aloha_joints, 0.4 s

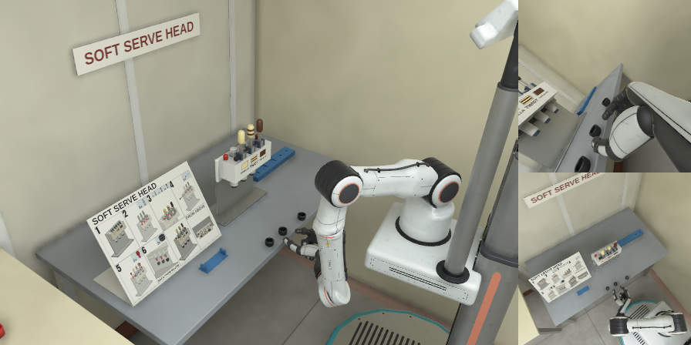R joints -54 70 120 132 -100 128, 469 75 23, 98 -19 -10, -19 -98 0, 27, tips 22 33 177, 22 100 178, 9 62 105, -14 57 94, -31 56 84. Torso joints 528. Base. Camera -67 1296 1128, 41 -74 -53, -87 -50 1
[-0.949, 1.219, 2.101, 2.306, -1.748, 2.228, 0.20, 0.022, 0.033, 0.177, 0.022, 0.100, 0.178, 0.009, 0.062, 0.105, -0.014, 0.057, 0.094, -0.031, 0.056, 0.084, 0.528, 0.000, 0.000, 0.000]

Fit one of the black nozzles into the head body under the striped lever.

[-0.858, 1.234, 2.068, 2.228, -1.767, 2.218, 0.20, 0.022, 0.032, 0.177, 0.021, 0.100, 0.178, 0.009, 0.062, 0.105, -0.014, 0.057, 0.094, -0.030, 0.056, 0.084, 0.528, 0.000, 0.000, 0.000]
